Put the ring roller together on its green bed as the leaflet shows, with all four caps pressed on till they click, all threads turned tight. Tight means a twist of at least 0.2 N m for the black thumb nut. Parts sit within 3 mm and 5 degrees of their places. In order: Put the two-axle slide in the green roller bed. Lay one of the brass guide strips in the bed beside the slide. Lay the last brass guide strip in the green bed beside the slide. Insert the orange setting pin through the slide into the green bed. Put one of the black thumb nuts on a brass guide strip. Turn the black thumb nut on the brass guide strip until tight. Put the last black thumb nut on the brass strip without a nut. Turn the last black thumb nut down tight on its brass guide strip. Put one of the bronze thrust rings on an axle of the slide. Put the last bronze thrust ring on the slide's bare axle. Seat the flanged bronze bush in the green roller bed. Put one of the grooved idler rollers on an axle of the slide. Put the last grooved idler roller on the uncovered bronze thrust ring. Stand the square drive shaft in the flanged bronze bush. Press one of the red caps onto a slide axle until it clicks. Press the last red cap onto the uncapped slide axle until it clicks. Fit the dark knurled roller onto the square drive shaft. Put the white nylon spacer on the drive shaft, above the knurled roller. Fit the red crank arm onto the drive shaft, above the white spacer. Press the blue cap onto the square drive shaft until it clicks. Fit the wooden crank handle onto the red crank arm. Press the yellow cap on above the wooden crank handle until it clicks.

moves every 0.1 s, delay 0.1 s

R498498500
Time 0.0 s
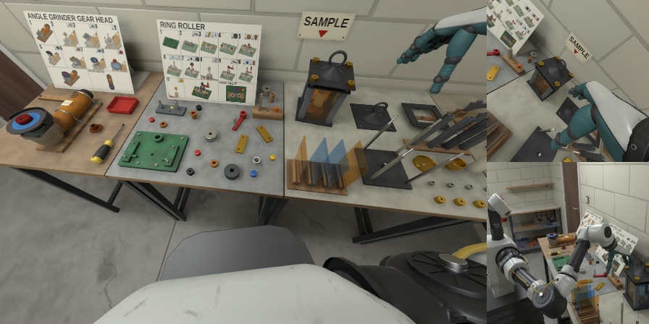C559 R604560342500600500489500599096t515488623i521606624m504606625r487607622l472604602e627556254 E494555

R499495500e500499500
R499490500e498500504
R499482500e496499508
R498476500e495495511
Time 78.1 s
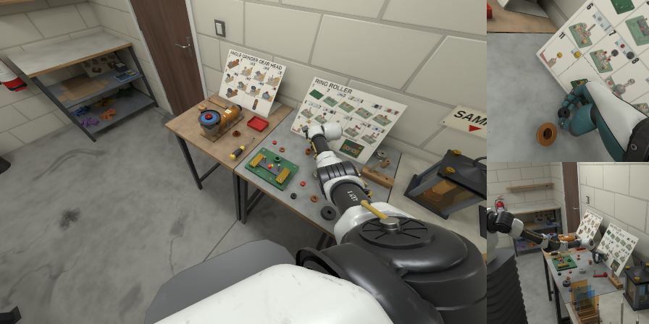C553 R597674406500600500530500595019t515529624i524565625m506563625r490540565l479539559e566605308 E478552

R499486498t501510497i499495499m500493498r500500497l501500497
R496479497t500511497i499494498r500500497l501500497
R486469495500501500500
R475463493r500500497l500500498
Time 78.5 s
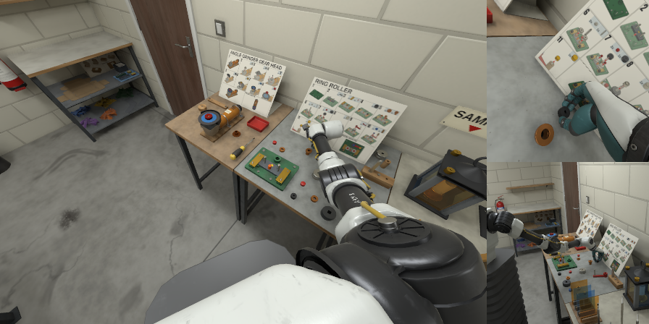C553 R596669406500600500530500595018t516530624i523564625m506562626r490540561l479539555e570608304 E478552

R462463490500501500500t500512497l500500498
R448469487500502500500t501514496m500493497r500501497l500501498
R437478485t501516495i499494498m500492496
R433484483t501517495i499493498l500501499
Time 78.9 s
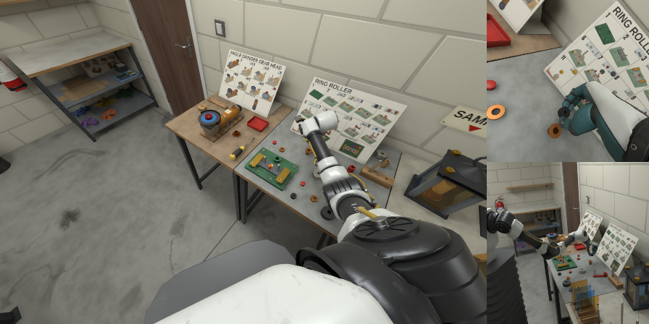C553 R579656402501600500533499595018t516530624i523564625m507562625r490541558l479540553e568615297 E478552

R432488481r500501499l500501499
R433491478499498501500t501516495m499492497
R434492476499496501500
R435492473500493500500r499501499l500501499
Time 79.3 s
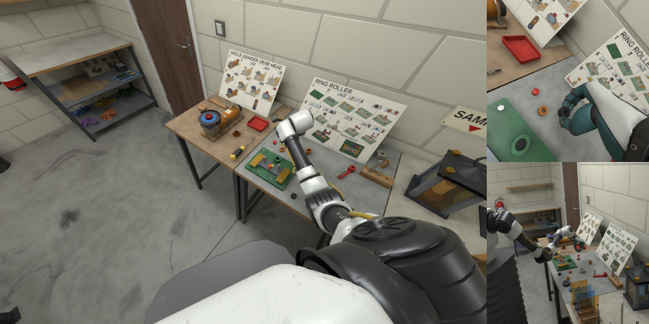C553 R553652394500600500531500595018t516530624i524564625m506562625r490542557l478541552e555623292 E478552

R436493470500492500500
R436495469500491500500
R439503469500491500500
R445519469499492500500
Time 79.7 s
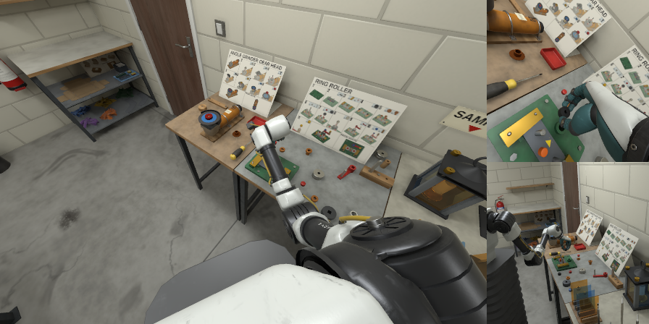C553 R528650383500600501521499598018t516531624i524564625m506562625r490542556l478542551e537629283 E478552

R458527474499494500500
R474523482
R487513490500498501500
R495506495
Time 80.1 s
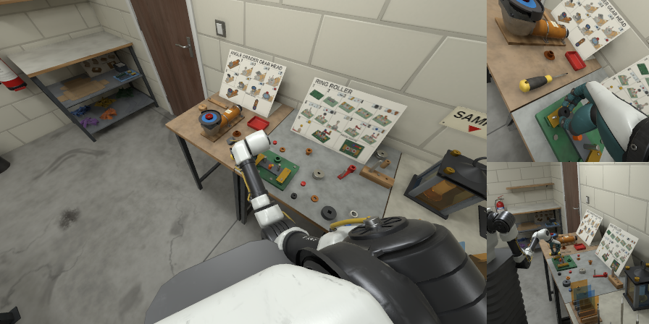C553 R514660374500600500514500599018t516531624i524564625m506562625r490542556l478542551e528631274 E478552

hold
hold
hold
hold
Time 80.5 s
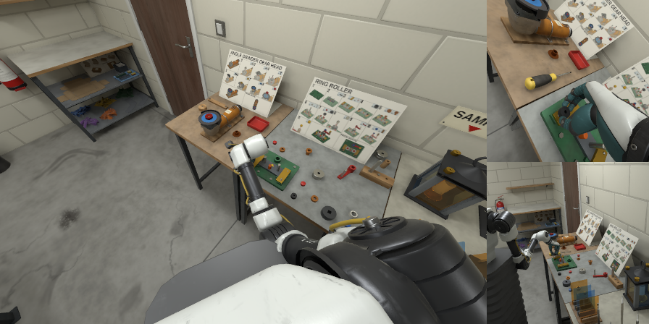C553 R513661374500600500513500599018t516531624i524564625m506562625r490542556l478542551e528631274 E478552

hold
R500498500
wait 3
R500499499
R500500498
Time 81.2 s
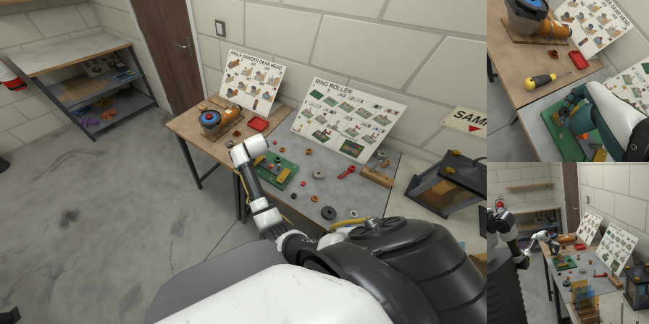C553 R513661374500600500513500599018t516531624i524564625m506562625r490542556l478542551e528631274 E478552

R501502497
R501503497
R500504498
R499504499t500515495r500501500
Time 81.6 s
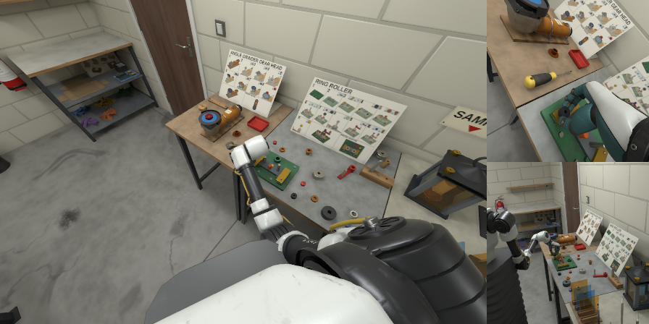C553 R514662373500600500513500599018t516531624i524564625m506562625r490542556l478542551e528632273 E478552

R499505499
R499505499t499513496i499494498m500493497
R500504499
R500501499501500500500
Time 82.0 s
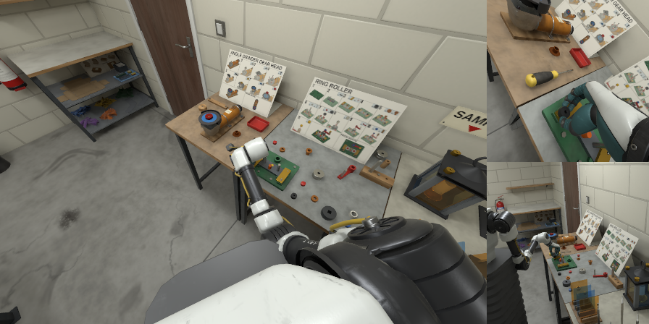C553 R514665373500600500513500599018t515530624i524564625m506562625r490543556l478542551e529632273 E478552

Ri499494499
Rt501515496
Rt501516495i499493498m500492497
hold
R499500499500510500500t501521493i499490497m500490496
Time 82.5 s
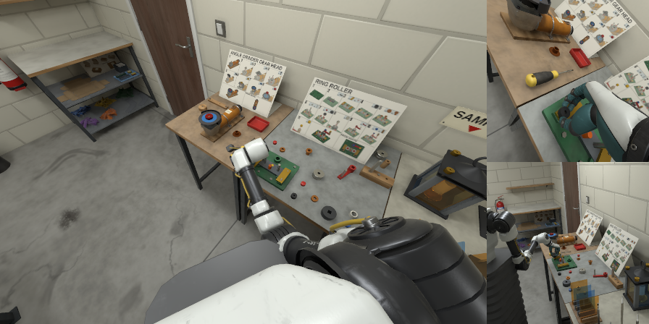C553 R514665373500600500513500599018t515530624i524564625m506562625r490543556l478542551e529632273 E478552

R499500500499526500500t501523492m499489496
R499499500499537499500
R499499500500542499500t502523492
R499500500500543499500
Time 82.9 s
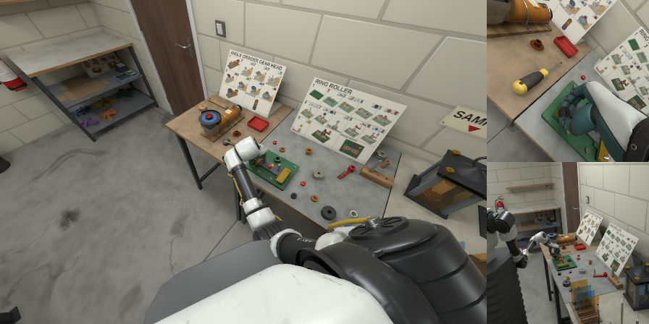C552 R514665374500600500554500584017t514530624i524563625m506562625r490543556l478542551e521629276 E478552

R500500499500543500500
R500499499500539500500
R500499499500532500500
R500499499500521499500
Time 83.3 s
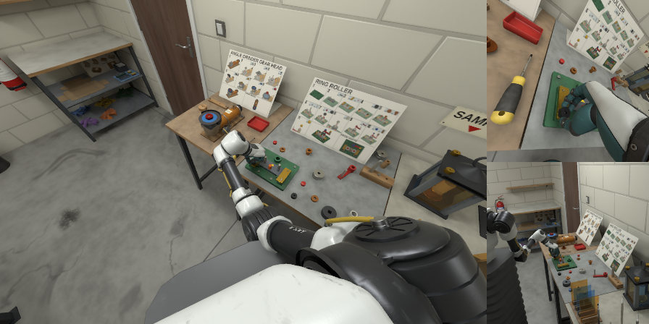C553 R514665373500600500591500542017t514530624i524562625m506562625r490543556l478542551e515623285 E478552

hold
hold
Rt504524491
hold
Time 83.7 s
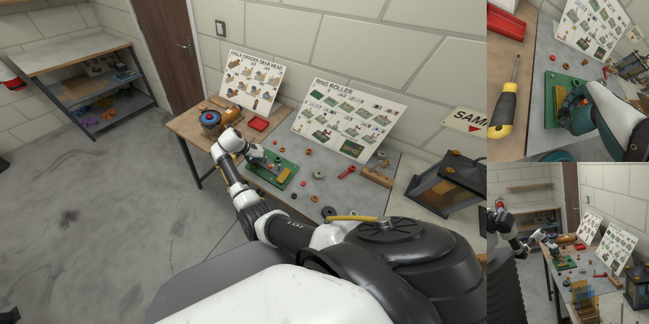C553 R514665373501600500593499538017t514530624i524562625m506562625r490543556l478542551e514622287 E478552

Rt503517495i498494498m500493497
Rt500505499i500498499m500498499
Rt499499500i500501500m500501500
Rt499497500i500503500m500503500
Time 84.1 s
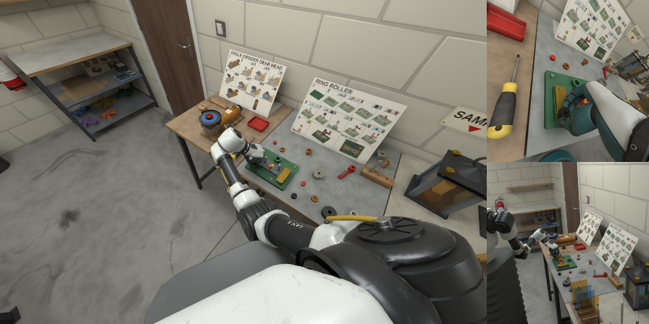C553 R514665373501600500592499538021t514527624i524564625m506562625r490543556l478542551e514622287 E478552

Rt500496500i500506500m500507500
Rt500495499i500506500m500507500r500500503l500499501
Rt501497500i500503501r500497506l501498505
R499498499t501499500i500501501m501502500r500499504l500498504
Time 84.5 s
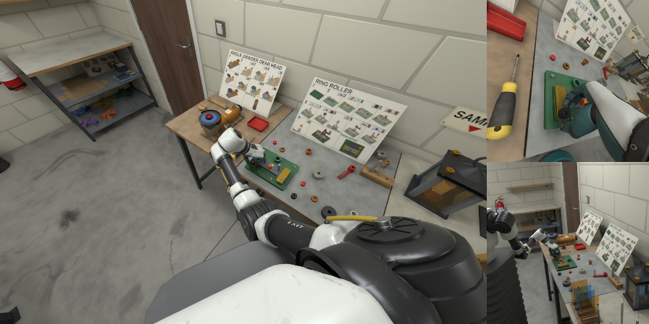C553 R514665373501600500592500538031t514523624i524570625m506569625r490542559l478540553e514622287 E478552

R499498499500496500500r500497504l500500504
R499499499500478501500r500498503l501499504
R499499499500460501500r500499503l501499504
R500499498500450500500
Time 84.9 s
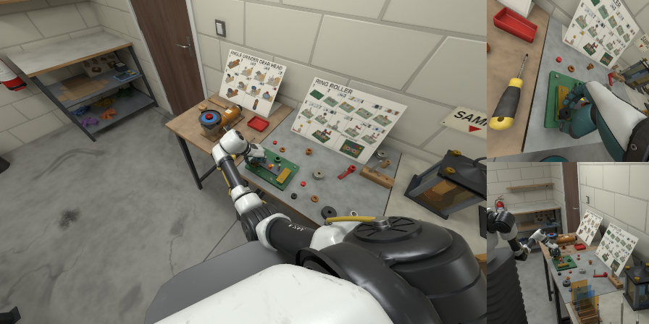C553 R514666373500600499579501562032t515523624i524570626m507570625r490539564l479539558e517626281 E478552

R500498499501449500500r500501501
R500498499501449500500r500501501
R500498499501451500500
R499498499500459500500r500500501
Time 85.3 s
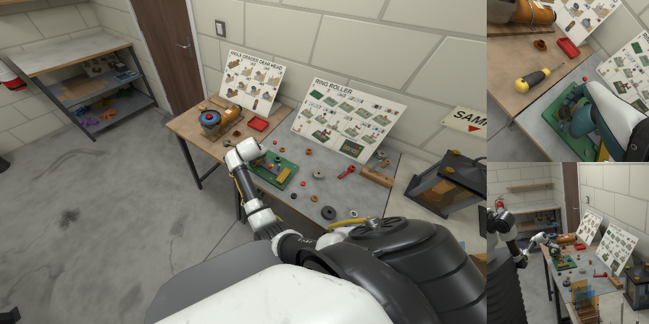C553 R514665374500600500521500598032t515523624i524570626m507570625r490540565l479539559e527632273 E478552

R496498499500470500500
R487499498500483501500
R481499496
R487498488
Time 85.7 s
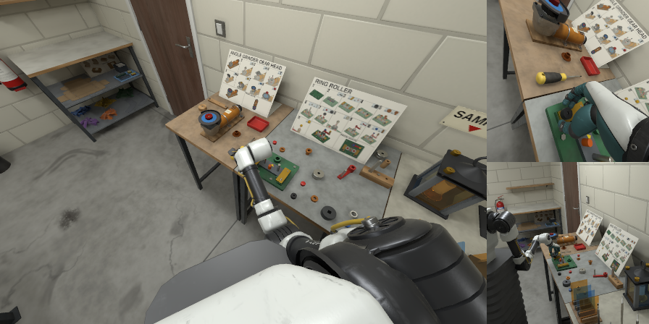C553 R510665373500600500492500600032t515523624i524570626m507570625r490540566l479539559e529632272 E478552

R500498482
R513499485
R519500493m499495499
R524500498m498489498
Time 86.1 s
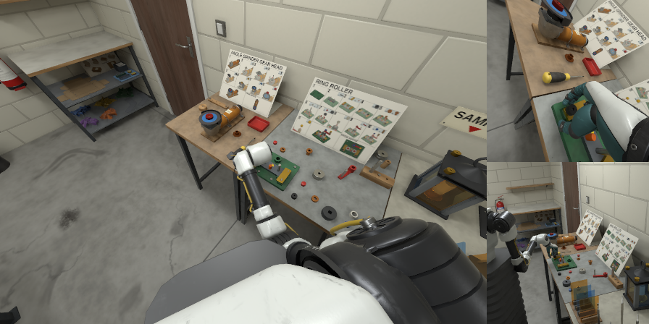C553 R513665369499600501492499600037t515523624i524570626m508582627r490540566l479539559e533634268 E478552

R522501501m498485497
R517501508i497495499m499485497
R505500513i496490498
R481499510i497490498m500501500
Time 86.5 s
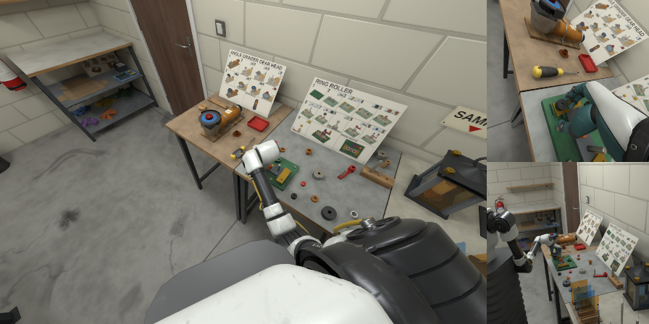C553 R518665372499600500492500600030t515523624i523571625m506565624r490540566l479539559e537633272 E478552

R464498500i500497500m500504501
R473498487i501501500m500504501
R494498481
R513499485i500502500m500501500
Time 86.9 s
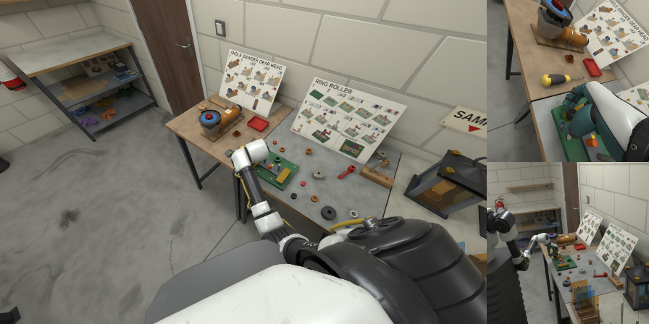C553 R510665369499600500492500600035t515523624i524569625m507577627r490540566l479539559e530633269 E478552

R520500492
R525501498m499490498
R523501501m498485497
R517501508i498494499m499484496
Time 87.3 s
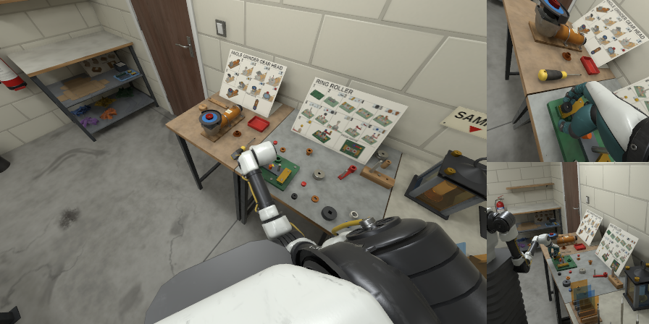C553 R517665369499600501492499600037t515523624i525579626m506572626r490540566l479539559e537634269 E478552

R504500513i498489499m500494498
R480499510i499489499m500502501
R465498500i500497500
R473498487i500501500m500503501
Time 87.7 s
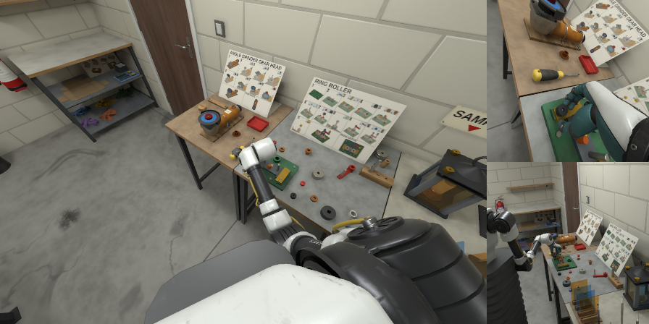C553 R511665373499600499492500600030t515523624i523567625m506569625r490540566l479539559e530632273 E478552

R494498482
R513499486i500502500
R521500493
R526500498m498491498
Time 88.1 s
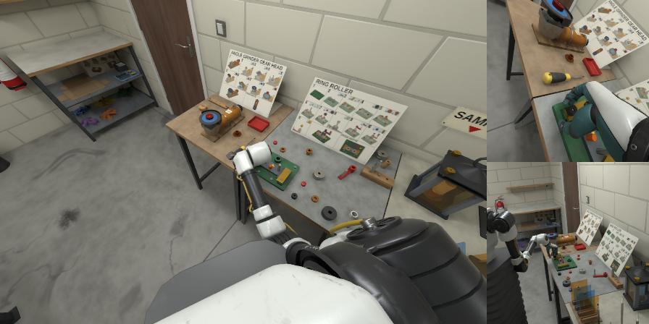C553 R513665369499600501492499600037t515523624i524570625m508581627r490540566l479539559e533634268 E478552

R523501501m498486497
R517501508i498493500m499486497
R504500513i497489499m500495499
R480498510i498490499m500501501
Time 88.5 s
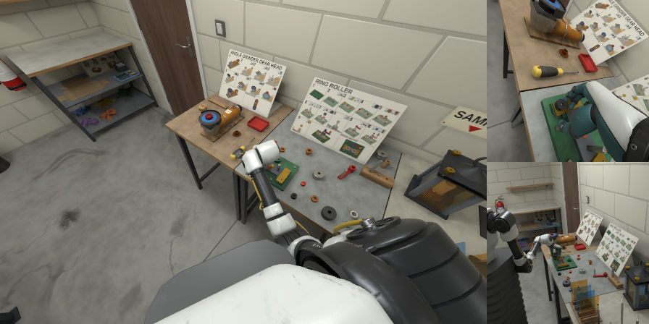C553 R518665372499600500492500600030t515523624i524571626m506566624r490540566l479539559e537633272 E478552

R464498500i500498499m500504501
R473498487i501501500
R495498481
R513499486
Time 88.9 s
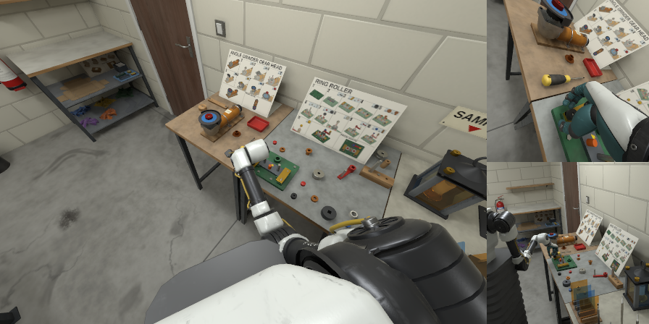C553 R509665370500600500493500600033t515523624i524569625m506575626r490540566l479539559e530633269 E478552

R521500493i500501500m500495499
R525501498m499489498
R523501501m498485497
R517501508m499485496
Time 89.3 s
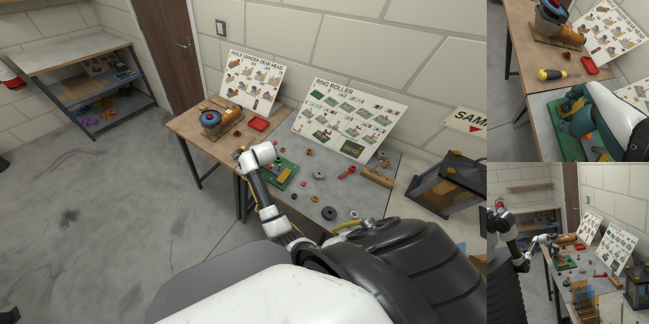C553 R516665369499600501492499600037t515523624i526579626m506572626r490540566l479539559e537634269 E478552

R504500513i497489499m500493498
R480499510i498490499m500502500
R464498500i499497500m500504501
R473498487i500501500m500504501
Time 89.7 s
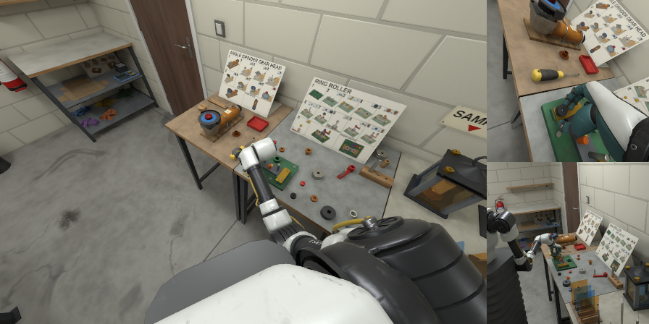C553 R511666373499600500493500600029t515523624i523567625m506568624r490540566l479539559e530632273 E478552

R494498481m500502501
R513499485i501502500
R521500492
R525500498m499490498
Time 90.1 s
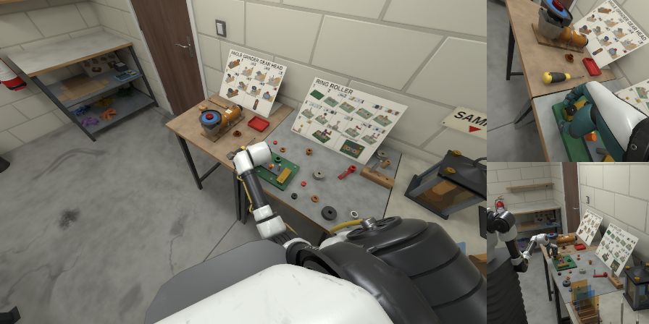C553 R513665369499600501492499600037t515523624i524570625m508582627r490540566l479539559e533634268 E478552

R523501501m498485497
R517501508m499484496
R504500513i496489499m500492498
R481499510i497489499m500501501
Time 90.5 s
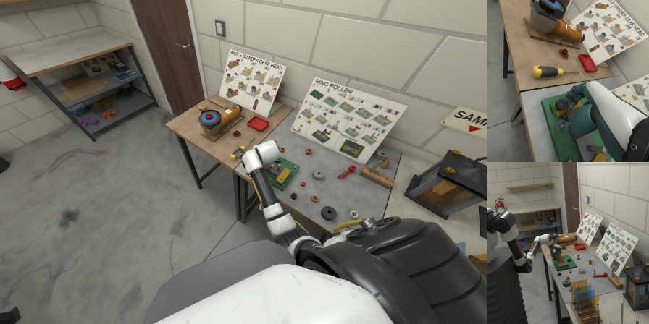C553 R517665373500600500492500600029t515523624i523570625m506565624r490540566l479539559e537633272 E478552

R465498500i499497500m500505502
R473498488i501501500
R494498482m500502500
R513499485i501502500
